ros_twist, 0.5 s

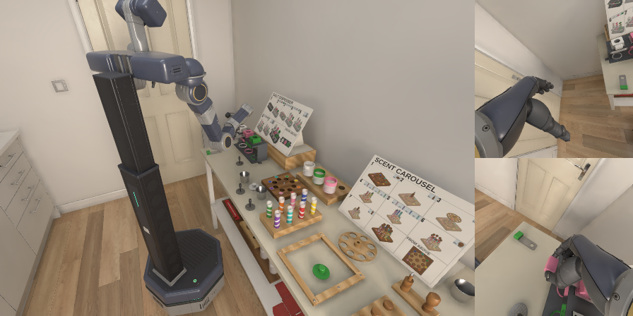R 506 -61 150, -15 9 -99, 49 87 0, 17, tips 15 25 124, 15 69 125, 7 45 63, -10 43 56, -22 41 51. L 352 369 465, 0 0 -100, -100 0 0, 96, tips 15 12 123, 21 -106 124, 4 -106 125, -13 -107 122, -28 -104 102. Base. Camera -565 -930 803, 68 53 -51, 60 -80 -4

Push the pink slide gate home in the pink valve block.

right_twist: {linear: {x: 0.021, y: -0.012, z: 0.000}, angular: {x: 0.00, y: 0.00, z: 0.00}}
right_gripper: {position: 0.002}
right_thumb: {thumb_x: 0.000, thumb_y: 0.000, thumb_z: 0.000}
right_index: {index_x: 0.000, index_y: 0.000, index_z: 0.000}
right_middle: {middle_x: 0.000, middle_y: 0.000, middle_z: 0.000}
right_ring: {ring_x: 0.000, ring_y: 0.000, ring_z: 0.000}
right_little: {little_x: 0.000, little_y: 0.000, little_z: 0.000}
left_twist: {linear: {x: 0.000, y: 0.000, z: 0.000}, angular: {x: 0.00, y: 0.00, z: 0.00}}
left_gripper: {position: 0.096}
left_thumb: {thumb_x: 0.000, thumb_y: 0.000, thumb_z: 0.000}
left_index: {index_x: 0.000, index_y: 0.000, index_z: 0.000}
left_middle: {middle_x: 0.000, middle_y: 0.000, middle_z: 0.000}
left_ring: {ring_x: 0.000, ring_y: 0.000, ring_z: 0.000}
left_little: {little_x: 0.000, little_y: 0.000, little_z: 0.000}
cmd_vel: {linear: {x: 0.000, y: 0.000}, angular: {z: 0.000}}
